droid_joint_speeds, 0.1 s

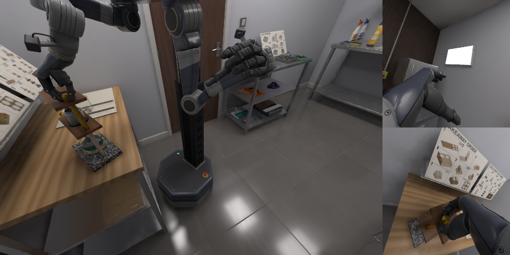R joints -10 106 -107 76 80 -102 127, 484 42 1179, 0 -1 -100, 69 -72 1, 19, tips 16 29 124, 24 63 125, 6 63 126, -10 43 56, -22 42 51. L joints 89 11 20 113 101 -93 -10, 239 479 1280, 92 -28 -26, -38 -63 -67, 96, tips 15 12 123, 21 -106 124, 4 -106 125, -13 -107 122, -28 -104 102. Torso joints 744. Base. Camera 497 667 1385, -53 -58 -62, -71 70 -5

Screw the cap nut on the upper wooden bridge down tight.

[0.53, 0.19, 0.06, 0.78, -0.36, 0.86, -0.98, 0.76, -0.002, -0.014, 0.001, 0.002, 0.015, 0.002, 0.000, 0.014, 0.001, 0.000, 0.000, 0.000, 0.000, 0.000, 0.000, 0.00, 0.00, 0.00, 0.00, 0.00, 0.00, 0.00, 0.00, 0.000, 0.000, 0.000, 0.000, 0.000, 0.000, 0.000, 0.000, 0.000, 0.000, 0.000, 0.000, 0.000, 0.000, 0.000, 0.000, 0.000, 0.000, 0.00]
